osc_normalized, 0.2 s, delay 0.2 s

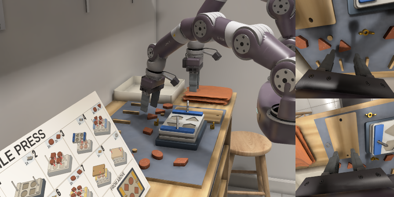R 398 -204 132, 0 0 -100, 0 100 0, 36. L 561 -129 63, 18 -6 -98, 31 95 0, 55. Base. Camera 151 1191 548, 29 -91 -31, -95 -30 -1

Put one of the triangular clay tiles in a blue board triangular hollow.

[0.000, 0.000, 0.000, 0.000, 0.000, 0.000, 0.24, 0.000, 0.000, 0.000, 0.000, 0.000, 0.000, -0.18, 0.000, 0.000, 0.000]
